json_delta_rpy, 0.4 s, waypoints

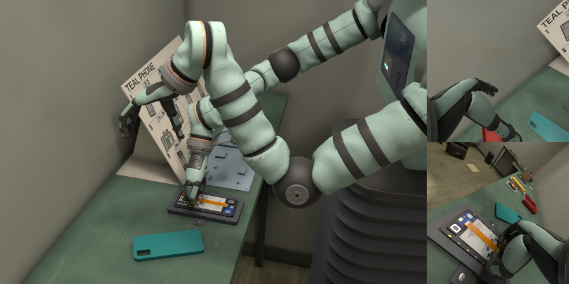R 474 39 25, -2 -9 -100, 24 97 -9, 10, tips 14 24 91, 15 56 92, 5 37 62. L 535 188 284, 0 0 -100, -100 0 0, 81, tips 13 10 103, 18 -89 104, 3 -90 105. Base. Camera 346 899 695, 9 -86 -51, -99 -11 1

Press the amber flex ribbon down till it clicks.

{"right": {"position": {"x": -30.3, "y": -8.3, "z": 0.1}, "rotation": {"roll": -4.6, "pitch": 0.9, "yaw": -0.1}, "thumb": {"thumb_x": 0.6, "thumb_y": -0.2, "thumb_z": 0.0}, "index": {"index_x": 0.4, "index_y": -0.6, "index_z": -0.1}, "middle": {"middle_x": 0.0, "middle_y": 0.0, "middle_z": -0.6}}, "left": {"position": {"x": -0.1, "y": 0.1, "z": 0.0}, "rotation": {"roll": 0.0, "pitch": -0.1, "yaw": 0.0}}, "base": {"forward": 0.5, "left": 0.2, "turn_left": 0.0}}
